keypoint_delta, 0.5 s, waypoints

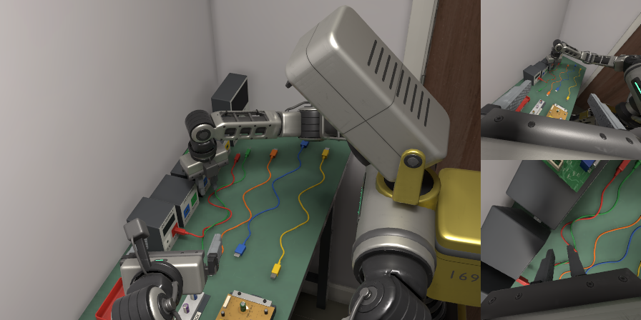R -142 994 1035, -1 100 5, 87 -1 50, 25. L -134 671 571, 9 43 90, 100 -8 -6, 110. Base. Camera 1071, -4 66 75, 100 6 0

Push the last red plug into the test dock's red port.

R544501620499499529520499481 L500500500 B500500500
